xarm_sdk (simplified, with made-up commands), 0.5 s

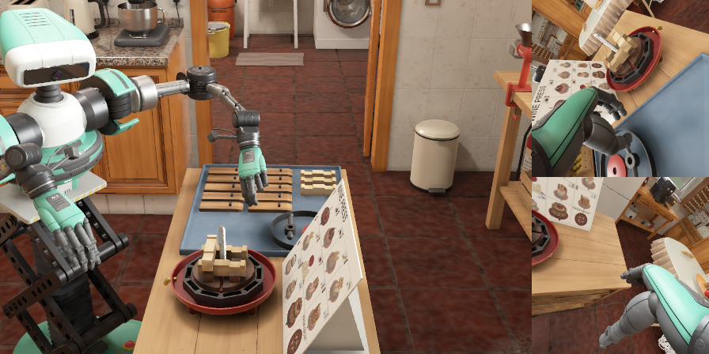R 515 -303 269, 0 0 -100, 100 0 0, 96, tips 15 -12 123, 21 106 124, 4 106 125, -13 107 122, -28 104 102. L 531 275 141, 19 10 -98, -55 83 -2, 30, tips 15 -24 124, 24 -69 125, 7 -69 126, -10 -40 66, -22 -39 59. Base. Camera 1516 -970 1030, -53 71 -46, 80 60 0
right.set_servo_cartesian([515.3, -302.6, 269.5, -179.7, 0.1, 89.8])
right.set_gripper_position(850)
right.move_thumb(15.0, -12.1, 123.1)
right.move_index(21.1, 105.7, 124.2)
right.move_middle(4.0, 106.4, 125.3)
right.move_ring(-12.5, 106.8, 121.6)
right.move_little(-28.1, 104.4, 102.2)
left.set_servo_cartesian([531.4, 275.3, 141.1, -178.5, 12.2, -146.1])
left.set_gripper_position(265)
left.move_thumb(15.1, -24.3, 124.3)
left.move_index(23.5, -68.8, 125.1)
left.move_middle(6.7, -69.5, 125.7)
left.move_ring(-9.9, -40.4, 65.8)
left.move_little(-21.7, -39.5, 59.4)
base.move(0.0, 0.0, 0.0)

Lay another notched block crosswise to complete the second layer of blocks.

right.set_servo_cartesian([515.3, -302.5, 269.5, -179.8, 0.1, 89.8])
right.move_thumb(14.9, -12.0, 123.1)
right.move_index(21.1, 105.6, 124.2)
right.move_middle(3.9, 106.3, 125.3)
right.move_ring(-12.6, 106.7, 121.6)
right.move_little(-28.2, 104.3, 102.2)
left.set_servo_cartesian([517.9, 347.4, 131.2, -178.7, 9.1, -106.1])
left.set_gripper_position(267)
left.move_thumb(15.3, -24.3, 124.3)
left.move_index(23.5, -68.4, 125.1)
left.move_middle(6.6, -69.5, 125.7)
left.move_ring(-9.9, -40.4, 65.4)
left.move_little(-21.5, -39.5, 59.4)
base.move(0.1, -0.1, 0.0)
